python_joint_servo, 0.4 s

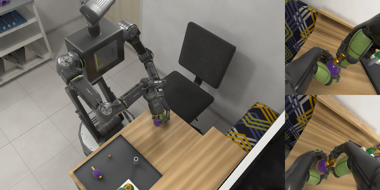R joints 68 4 -90 95 30 -100 106, 464 63 92, 5 4 -100, 95 -31 4, 22, tips 15 28 124, 24 65 125, 6 65 125, -10 43 56, -22 42 51. L joints 1 27 -27 108 30 -28 67, 466 65 44, 22 -85 -49, -97 -26 1, 48, tips 15 -14 124, 21 -75 125, 4 -78 126, -12 -77 122, -28 -74 109. Torso joints 445. Base. Camera 945 -609 1332, -42 45 -79, 72 70 2
right.servo_j([1.191, 0.067, -1.563, 1.660, 0.521, -1.749, 1.850])
right.gripper.move(0.022)
right.move_thumb(0.015, 0.028, 0.124)
right.move_index(0.024, 0.065, 0.125)
right.move_middle(0.006, 0.065, 0.125)
right.move_ring(-0.010, 0.043, 0.056)
right.move_little(-0.022, 0.042, 0.051)
left.servo_j([0.025, 0.480, -0.474, 1.883, 0.518, -0.497, 1.164])
left.gripper.move(0.048)
left.move_thumb(0.015, -0.014, 0.124)
left.move_index(0.021, -0.075, 0.125)
left.move_middle(0.004, -0.078, 0.126)
left.move_ring(-0.012, -0.077, 0.122)
left.move_little(-0.028, -0.074, 0.109)
torso.move(0.445)
base.move(0.000, 0.000, 0.000)

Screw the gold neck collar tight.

right.servo_j([1.276, -0.227, -1.615, 1.164, 0.872, -2.034, 2.521])
right.gripper.move(0.007)
right.move_thumb(0.016, 0.036, 0.122)
right.move_index(0.023, 0.061, 0.124)
right.move_middle(0.006, 0.062, 0.124)
right.move_ring(-0.010, 0.043, 0.055)
right.move_little(-0.022, 0.041, 0.051)
left.servo_j([0.024, 0.479, -0.474, 1.882, 0.518, -0.495, 1.164])
left.gripper.move(0.033)
left.move_thumb(0.016, -0.037, 0.120)
left.move_index(0.021, -0.066, 0.123)
left.move_middle(0.005, -0.069, 0.124)
left.move_ring(-0.011, -0.074, 0.122)
